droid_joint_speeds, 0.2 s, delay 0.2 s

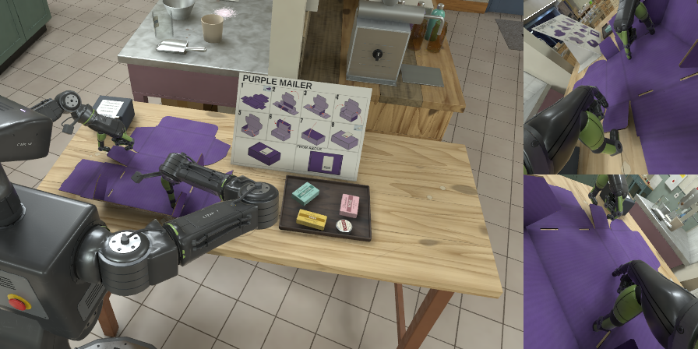R joints 81 39 -100 107 50 -49 48, 493 -69 14, 1 0 -100, 82 57 1, 68, tips 15 -10 123, 15 101 125, 6 44 74, -10 40 66, -22 39 59. L joints 63 33 -59 62 97 -66 -56, 595 159 27, 3 -10 -99, -31 95 -10, 30, tips 16 -16 107, 16 -78 108, 6 -43 74, -10 -40 66, -21 -39 60. Torso joints 365. Base. Camera -376 -567 1051, 70 17 -70, 28 -96 5

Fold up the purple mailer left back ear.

[0.00, 0.00, 0.00, 0.00, 0.00, 0.00, 0.00, 0.45, 0.000, 0.000, 0.000, 0.000, 0.000, 0.000, 0.000, 0.000, 0.000, 0.000, 0.000, 0.000, 0.000, 0.000, 0.000, 0.11, -0.07, -0.02, 0.09, -0.07, -0.03, 0.23, 0.70, 0.000, 0.000, 0.000, 0.000, 0.000, 0.000, 0.000, 0.000, 0.000, 0.000, 0.000, 0.000, 0.000, 0.000, 0.000, 0.000, 0.000, 0.000, 0.00]
